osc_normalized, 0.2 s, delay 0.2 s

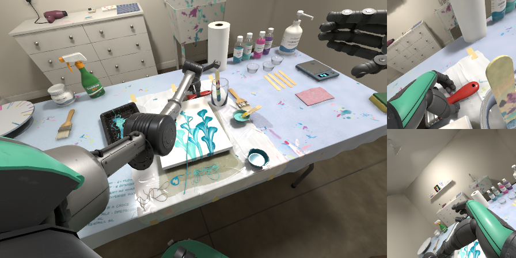R 466 -47 397, -33 94 -9, 92 34 21, 96, tips 15 -12 123, 21 106 124, 4 106 125, -13 107 122, -28 104 102. L 730 347 16, 9 -10 -99, -71 -70 1, 31, tips 15 -23 125, 24 -70 126, 6 -69 125, -10 -40 66, -21 -39 60. Camera 140 38 508, 57 34 -75, 44 -89 -7

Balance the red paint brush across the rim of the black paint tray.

[-0.001, -0.001, 0.000, 0.000, 0.000, 0.000, -1.00, 0.000, 0.000, 0.000, 0.000, 0.000, 0.000, 0.000, 0.000, 0.000, 0.000, 0.000, 0.000, 0.000, 0.000, 0.000, -0.006, -0.002, -0.001, 0.000, 0.000, 0.000, 0.59, 0.000, -0.043, 0.000, 0.000, 0.037, 0.000, 0.001, 0.045, -0.006, 0.000, 0.000, 0.000, 0.000, 0.000, 0.000]
